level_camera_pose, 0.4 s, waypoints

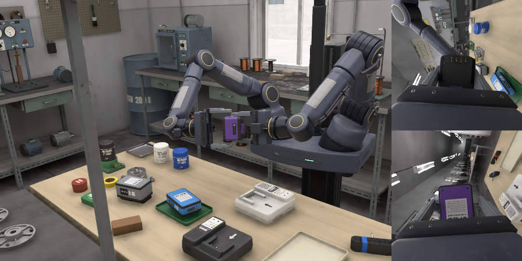R 81 413 1193, 83 -13 -55, -2 97 -25, 104. L 110 420 1224, -82 13 56, -1 97 -25, 75. Base. Camera 676, -2 33 94, 100 6 0
R520603548583487445498597475104 L527605556418513556499597475075 B500500500

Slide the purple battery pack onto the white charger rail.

R525603545583488446498597475064 L527605556418513556498597475064 B500499500
